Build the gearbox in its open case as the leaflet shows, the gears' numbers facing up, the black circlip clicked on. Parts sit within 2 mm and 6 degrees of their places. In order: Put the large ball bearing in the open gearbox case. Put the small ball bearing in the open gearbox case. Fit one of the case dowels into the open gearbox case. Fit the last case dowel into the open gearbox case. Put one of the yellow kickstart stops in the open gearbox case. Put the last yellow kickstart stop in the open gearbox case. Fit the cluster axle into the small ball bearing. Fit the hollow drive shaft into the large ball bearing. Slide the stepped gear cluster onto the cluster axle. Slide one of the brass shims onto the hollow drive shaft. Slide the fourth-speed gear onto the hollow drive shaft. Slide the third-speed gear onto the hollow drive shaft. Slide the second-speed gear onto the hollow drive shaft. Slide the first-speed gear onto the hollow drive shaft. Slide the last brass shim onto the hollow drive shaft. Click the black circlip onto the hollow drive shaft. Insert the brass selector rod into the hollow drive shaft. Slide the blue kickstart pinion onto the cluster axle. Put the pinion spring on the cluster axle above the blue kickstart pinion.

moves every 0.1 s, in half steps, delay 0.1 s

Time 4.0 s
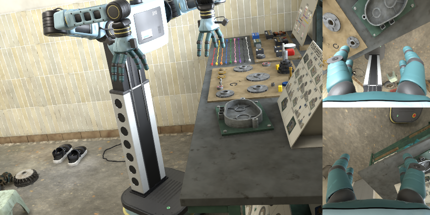C522 R454589568500600500563500578112t519434631i519566631m481566631r481434631e387541605 L534596633500600500437500422112t519566631i519434631m481434631r481566631e552551707

hold
hold
L515510526500502500500t500490500i500510500m500510500r500490500
L530522550500504500500t500488500i500512500m500512500r500488500
L549536578498506501500t500489500i500511500m500511500r500489500
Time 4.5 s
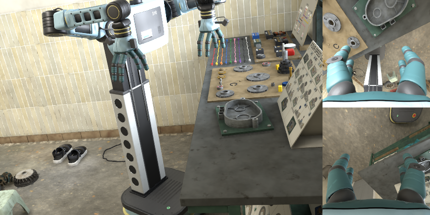C522 R454589568500600500563500578112t519434631i519566631m481566631r481434631e387541605 L536598636500600500436500423100t519558631i519441632m481441632r481559632e554551710

L562544598498508501500t500489500i500511500m500511500r500489500
L572550611500510500500t500489499i500511500m500511500r500489500
L574552617500510500500t500489494i500511496m500511496r500489496
L574554617502510499500t500488487i500511490m500511490r500489490
L574554617503510500500t500484483i500515484m500515484r500485484
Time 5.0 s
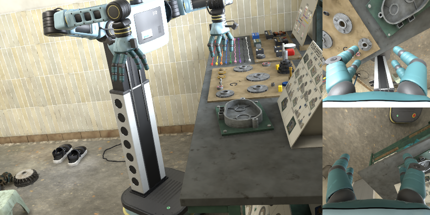C522 R454589568500600500563500578112t519434631i519566631m481566631r481434631e387541605 L550608657500600499432499427066t519540625i519458628m481458628r481542628e565557733

L574554617503510500500t500487486i500515484m500515484r500485484
L574554617503510500500t500493492i500512487m500512487r500488487
L575554619503510500500t500497496i500504494m500504494r500496494
L576554616500510500500i500502497m500502497r500498497
L576554616500510500500t500498499i500502499m500502499r500498499
